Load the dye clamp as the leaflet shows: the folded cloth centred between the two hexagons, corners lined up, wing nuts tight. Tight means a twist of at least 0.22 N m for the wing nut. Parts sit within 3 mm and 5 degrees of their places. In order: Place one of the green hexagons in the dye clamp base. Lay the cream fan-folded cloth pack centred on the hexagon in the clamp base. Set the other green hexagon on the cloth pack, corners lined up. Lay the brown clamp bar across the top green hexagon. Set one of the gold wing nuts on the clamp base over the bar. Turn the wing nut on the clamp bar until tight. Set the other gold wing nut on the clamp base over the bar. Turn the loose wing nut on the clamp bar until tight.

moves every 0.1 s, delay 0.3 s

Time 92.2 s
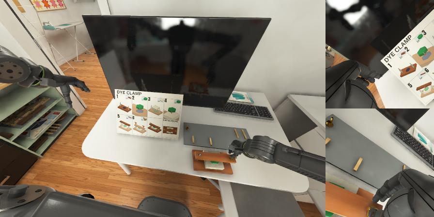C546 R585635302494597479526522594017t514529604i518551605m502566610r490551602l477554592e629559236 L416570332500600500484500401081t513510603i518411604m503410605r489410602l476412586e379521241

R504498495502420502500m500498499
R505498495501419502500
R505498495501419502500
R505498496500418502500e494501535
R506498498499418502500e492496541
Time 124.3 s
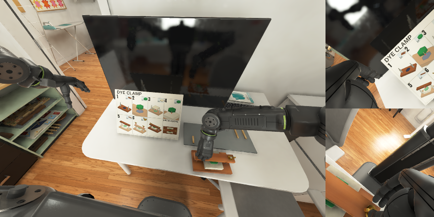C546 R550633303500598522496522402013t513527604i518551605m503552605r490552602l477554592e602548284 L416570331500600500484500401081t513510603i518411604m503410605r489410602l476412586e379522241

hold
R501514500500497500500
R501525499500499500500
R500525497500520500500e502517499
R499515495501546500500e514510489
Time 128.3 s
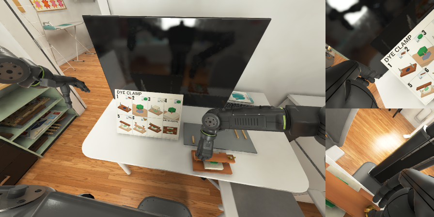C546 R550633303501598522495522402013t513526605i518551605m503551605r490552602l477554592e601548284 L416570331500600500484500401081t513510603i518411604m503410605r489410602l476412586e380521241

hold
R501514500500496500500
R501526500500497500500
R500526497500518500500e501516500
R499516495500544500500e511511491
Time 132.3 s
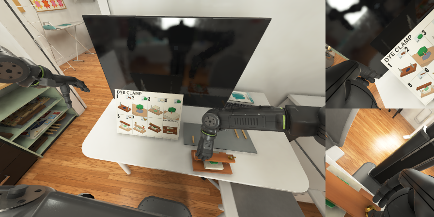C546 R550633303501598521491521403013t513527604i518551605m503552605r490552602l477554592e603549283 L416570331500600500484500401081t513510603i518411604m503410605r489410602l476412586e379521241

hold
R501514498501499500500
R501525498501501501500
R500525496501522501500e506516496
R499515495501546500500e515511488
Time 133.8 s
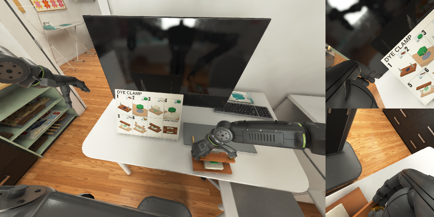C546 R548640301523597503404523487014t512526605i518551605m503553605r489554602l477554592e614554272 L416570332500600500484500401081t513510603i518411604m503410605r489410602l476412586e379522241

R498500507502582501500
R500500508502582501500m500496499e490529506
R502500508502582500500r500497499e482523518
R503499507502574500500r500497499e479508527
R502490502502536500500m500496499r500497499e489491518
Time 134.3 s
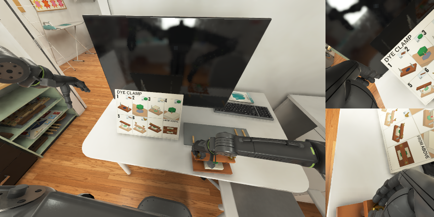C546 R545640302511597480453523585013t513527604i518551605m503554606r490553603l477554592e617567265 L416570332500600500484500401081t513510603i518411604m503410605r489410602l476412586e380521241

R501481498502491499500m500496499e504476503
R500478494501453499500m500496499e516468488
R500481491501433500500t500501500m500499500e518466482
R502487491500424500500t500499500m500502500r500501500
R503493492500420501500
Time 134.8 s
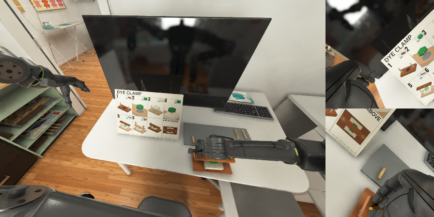C546 R545638304497598478511522597011t513527604i518551605m503551605r490552602l477554592e613567270 L416570331500600500484500401081t513510603i518411604m503410605r489410602l476412586e380521240

R505496494500419501500m500502500r500502501
R506497496501419502500
R507497498501420502500e493489510
R507498499501420503500
R506498500500419503500
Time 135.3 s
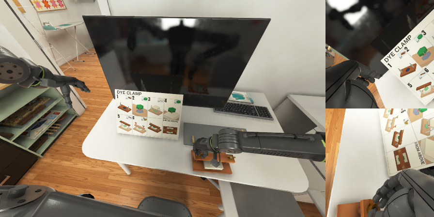C546 R546634301519597485425524561012t513527604i518551605m503551605r490551602l477554592e618554266 L416570332500600500484500401081t513510603i518411604m503410605r489410602l476412586e379521241

R506498500499418502500
R506498501499418502500e477505529
R505499502498418501500e472498532
R505499504498418501500e469492533
R504499505499422500500e465484533
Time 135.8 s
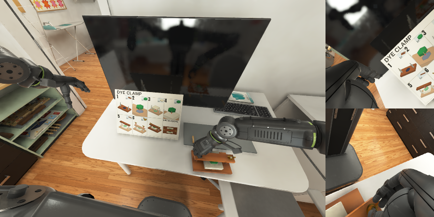C546 R549634301521597510411523460012t513527604i518551605m503552605r490552603l477554592e614553272 L416570331500600500484500401081t513510603i518411604m503410605r489410602l476412586e379521241

R503499504499443500500e473485524
hold
hold
R501499500500495499500
hold
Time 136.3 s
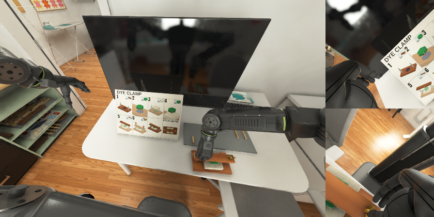C546 R550634303501598522490522403012t513527604i518551605m503552605r490552603l477554592e603550283 L416570331500600500484500401081t513510603i518411604m503410605r489410602l476412586e379521241

hold
R500514499500497500500
R500526499500499500500
R499525497500520500500
R498515495500545500500e514511489
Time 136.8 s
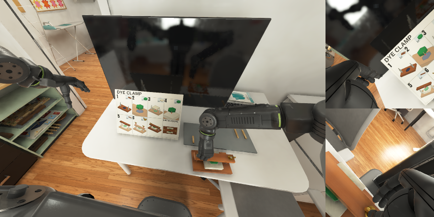C546 R550633304499598521503521402012t513527604i518551605m503552605r490552603l477554592e601548285 L416570331500600500484500401081t513510603i518411604m503410605r489410602l476412586e379521241

R497506493500565500500e522503482
R496504494500575500500e526500477
R495501495500580500500m500500501e529501471
R494500496500581501500t500502500r500499499e530504468
R493500498500582501500e528509468 Le499502501
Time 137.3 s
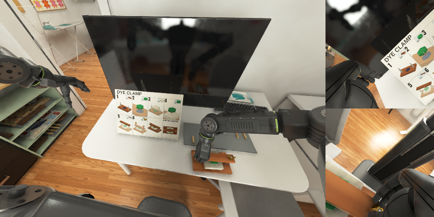C546 R550640303507598520469521407014t513525604i518551605m503552605r490553603l477554592e603553283 L416570331500600500484500401081t513510603i518411604m503410605r489410602l476412586e379521241

R493500499500581502500e524509470
R493500501500581502500t500502500e521519470
R494500502501581502500e517526472
R495500504501581502500t501503500r500497499e512530477
R496500505502582501500m500499501
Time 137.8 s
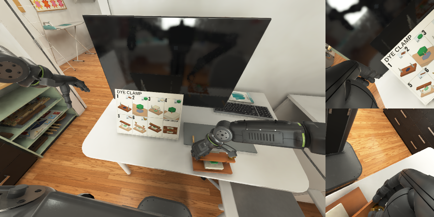C546 R548640301523597503404523486014t512526605i518551605m503553605r490554602l477554592e614554273 L416570332500600500484500401081t513510603i518411604m503410605r489410602l476412586e379522241

R498500507502582501500
R500500507502583501500m500498500e490529506
R502500508502583501500r500496499e483522517
R503498507503575500500e478509527
R502490503502536500500m500497500e490492517
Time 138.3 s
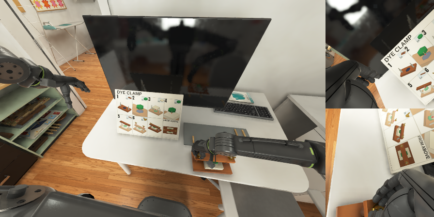C546 R545641302514597481443523579013t512527605i518551605m503553606r490554602l477554592e618566265 L416570331500600500484500401081t513510603i518411604m503410605r489410602l476412586e379522241

R500481498502491500500t500502499e503477503
R499478494501453500500e514469489
R500481491500433500500t500501499m500499499e518465483
R501487491500424500500t500499500m500501499r500501501e515465485
R503492492501420501500t500498501m500502500r500502501e508463494
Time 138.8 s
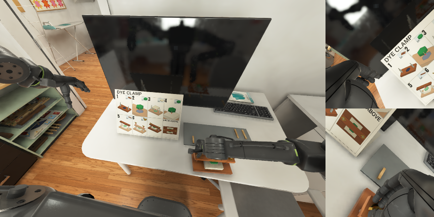C546 R545639304497598479511522597012t513527605i518551605m503551606r489551602l477554592e613568270 L416570331500600500484500401081t513510603i518411604m503410605r489410602l476412586e379522241

R505496494501419502500e501466501 Le500501502
R506497496501419502500t500499500e496475506
R507498498501420502500e494491509
R507498499500420502500e491504514
R507498499499419502500e487507519
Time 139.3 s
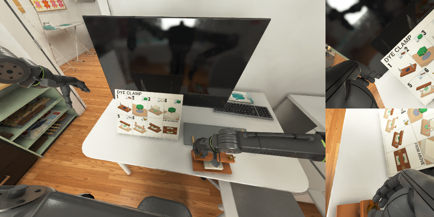C546 R546634301518597485424523561012t513527605i518551605m503552605r490552602l477554592e618554267 L416570332500600500484500401081t513510603i518411604m503410605r489410602l476412586e379522241

R506498500499418502500e482506524
R505498501499418502500e477504528
R505499502498418502500e473500532
R505499504498419501500e468494533
R504499505499423500500e466485532
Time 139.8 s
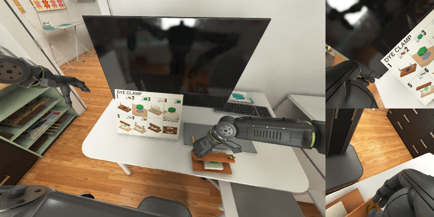C546 R549634301521597509411523460012t513527604i518551605m503552605r490552602l477554592e614553272 L416570331500600500484500401081t513510603i518411604m503410605r489410602l476412586e379522241

R503498504499443499500e472485524 Le501498501
R501498502499467499500e482489515
R501499500
hold
hold
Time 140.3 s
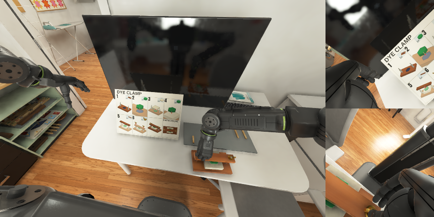C546 R550633303501598521496521402012t513527604i518551605m503552605r490552602l477554592e602549284 L416570331500600500484500401081t513510603i518411604m503410605r489410602l476412586e380521241

hold
R500513499500497500500
R500525499501499500500
R500525497501518501500
R499515495501541501500e513510490
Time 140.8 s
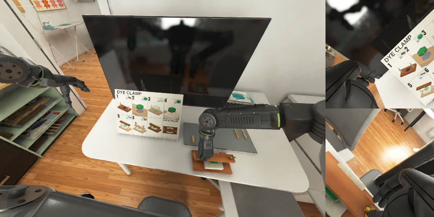C546 R550633304500598521503521402012t513527604i518551605m503552605r490552602l477554592e601549285 L416570331500600500484500401081t513510603i518411604m503410605r489410602l476412586e379521241

R498506493500559500500e521505482
R497502493500568500500e525500478
R495501494500572500500t500501500e525500476
R494500496500573501500m500499500e526505472
R494500497500574501500t501502500e525505472
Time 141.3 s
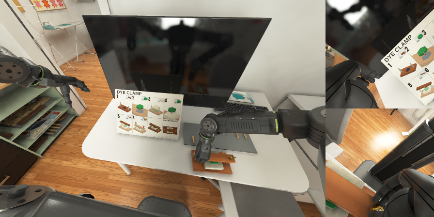C546 R550640303506598521472521406014t513526604i518551605m503553605r490552602l477554592e603553283 L416570331500600500484500401081t513510603i518411604m503410605r489410602l476412586e380521241

R494500498500574502500e523510471
R494500500500574502500t501503500e520508474
R494500501500573502500r500499499e516512477
R494500502501573502500m500498499r500498499e513516480
R495500503501570502500t501502499
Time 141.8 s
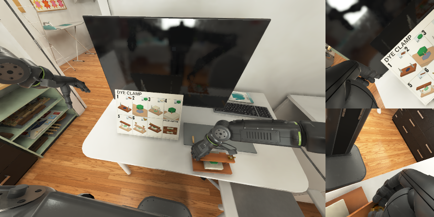C546 R548641301522597506407523473014t512526605i518551605m503553605r490553603l477554592e613555273 L416571332500600500484500401081t513510603i518411604m503410605r489410602l476412586e380521241

R497499503501552502500
R499499502m500497500
Rt502503499r500497499
R501499500501505500500
Rm500497499
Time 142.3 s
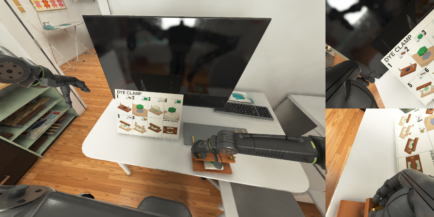C546 R545641301517598486423522559014t512526605i518551605m503553605r489554602l477554592e618561266 L416570332500600500484500401081t513510603i518411604m503410605r489410602l476412586e380521241

R501499499
Rr500497500
Rm500497499r500496500
R501500499500501500500t501502499i500498500m500498499r500499500l500498500
R501501499500505500500t500501500i500496500m500499499r500500499l500496500
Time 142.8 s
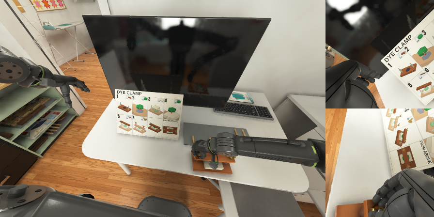C546 R545641302515598485430521568014t513526604i518551605m503552606r489553602l477554592e618562265 L416570331500600500484500401081t513510603i518411604m503410605r489410602l476412586e380521241

R501502500500511500500
R500503500500519500500t501509498i500498499m500497499r500498499l500496500
R500503501500527500500t503524491i499491496m500493498
R500504502500535500500t506537480i499485492m501489496r500495499
R500504503500540500500t507537478i499485492m501487495e493517505
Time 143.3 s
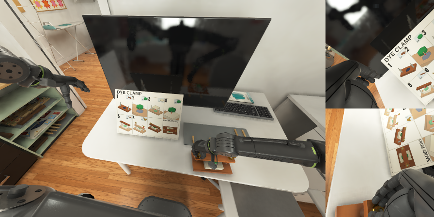C546 R545641302515598485433521571013t512525605i518548605m503553605r489554602l477550592e618563265 L416570331500600500484500401081t513510603i518411604m503410605r489410602l476412586e380521241

R500504503500544500500t506535479i500490495m501485494r501495498e490518508
R500504503500546500500i500492496r501494498e489518510
R501504503500545500500e487515513
R502504503500541500500t507534480i499494497m500486495r500495499e485508517
R502504502499535500500t508532482i499499499m500488496e486500519
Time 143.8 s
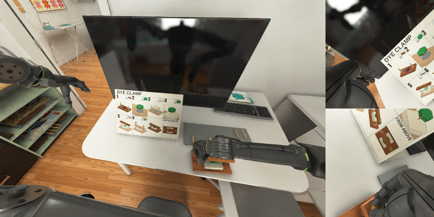C546 R544641303507598480470521593004t512530604i518539601m504553605r490552602l477548592e616569266 L416570332500600500484500401081t513510603i518411604m503410605r489410602l476412586e379521241

R503504501499528500500t509531484i499502501m500489497e488496517
R503504500499518500500t511530485i500503502e492496512
R503504500499511500500t512529486i500499500r500494498
Ri500498499m500490497
Rt513529487i500498499r499494498
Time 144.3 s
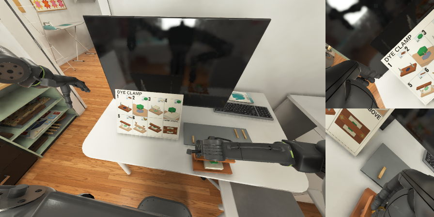C546 R544641305496598480520520596004t507528604i517537600m503553605r490555602l477548592e612571272 L416570332500600500484500401081t513510603i518411604m503410605r489410602l476412586e380521242

Rt514528487i500501500r499495498
hold
R502504498499501500500t511522492i500501500m500493498r499496499
R502504498499495500500t504508498i500499500m500497499r500499500e501494501
R502504497499488500500t500499500i500499500m500501500r500500501l500501500e503492499
R501502496498479501500i500501500m500502500r500501500l500502500e506488496
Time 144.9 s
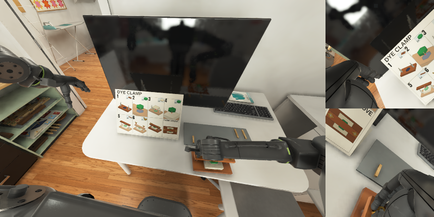C546 R545641305495598481528520594006t507527604i517537600m504553605r490556602l477548592e611570274 L416570332500600500484500401081t513510603i518411604m503410605r489410602l476412586e380521242

R500500495499473500500t500499500i500502500m500503501r500502500l500503500e508488494
R500498495499469500500t500498500i500503501m500505502r500503500l500503500e509486493
R500495495500469500500t501494500i500508502m500508502r500506500l500507500e509486492
R500491495500474501500t503496500i500514504m499509502r500503500l500508500e508485492
R500486496500480501500t504498500i501517503m499509501r499500500
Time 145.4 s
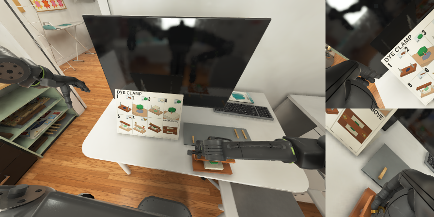C546 R545642304499598479510521597007t507525604i517538600m504552603r490557602l477550592e612567272 L416570332500600500484500401081t513510603i518411604m503410605r489410602l476412586e380521241

R500479498i501511502m499501500r499497500
R500474499500494500500t502501500i501504501m500496500r500496500
R500479499t502501501i500500501
Rm500496500
hold
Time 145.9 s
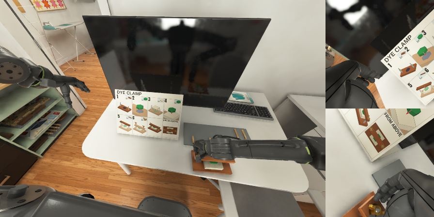C546 R544637303505598480476521595025t511521604i518556604m503561605r489559602l477558592e616560269 L416570331500600500484500401081t513510603i518411604m503410605r489410602l476412586e379521241

hold
hold
hold
R501493499t500495500i500505500m500505500r500505500l500505500
R501485499t500490500i500511500m500511500r500511500l500509500
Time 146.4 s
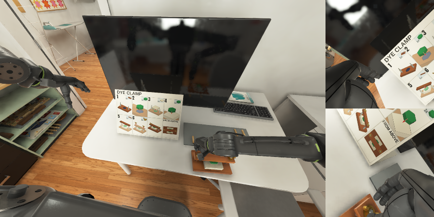C546 R544633303506598480475521595022t513522605i518556605m503556605r490557602l477558592e616558269 L416570331500600500484500401081t513510603i518411604m503410605r489410602l476412586e379521241

R502474499t500485500i500516500m500515500r500515500l500515500
R506465498t500485500i500515500m500515500r500513500l500514499
R518459496r500509500e514475476
R533459494e522476459
R549467492t500498499
R559477490l500501500
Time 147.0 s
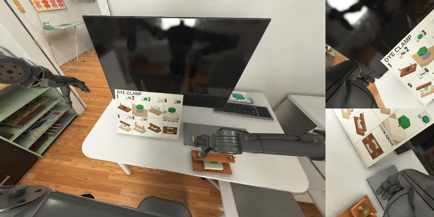C546 R546624303506598480475521595055t512506605i518573606m503573605r490573602l477575591e619553265 L416570331500600500484500401081t513510603i518411604m503410605r489410602l476412586e379521241

R563488489499500501500
R562495490
R552502491
R540506493
R525506495
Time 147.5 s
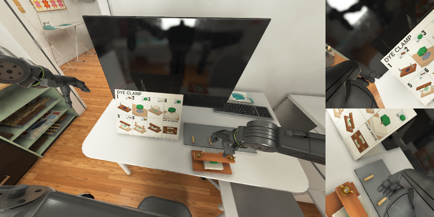C546 R563614301505598480475521595060t512503604i518576605m503576605r490576602l477578591e627549245 L416570332500600500484500401081t513510603i518411604m503410605r489410602l476412586e379521241

R513504497
hold
hold
hold
hold
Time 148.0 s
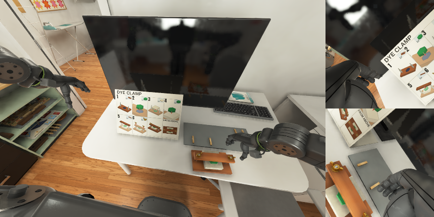C546 R578616299505598479475521594060t512503604i518576605m503576605r490576602l477578591e630553229 L416570332500600500484500401081t513510603i518411604m503410605r489410602l476412586e379521241

hold
hold
hold
R499500499
hold
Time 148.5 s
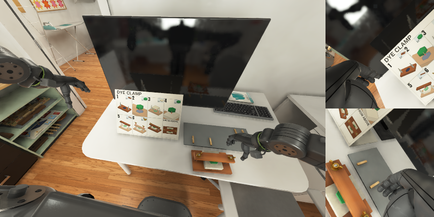C546 R579616298505598479475521595060t512503604i518576605m503576605r490576602l477578591e630553229 L416570332500600500484500401081t513510603i518411604m503410605r489410602l476412586e379521241

hold
hold
hold
hold
hold
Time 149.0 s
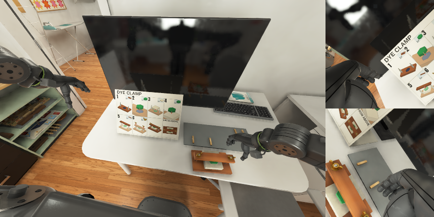C546 R578616298505598479475521595060t512503604i518576605m503576605r490576602l477578591e630553229 L416570332500600500484500401081t513510603i518411604m503410605r489410602l476412586e379521241

done
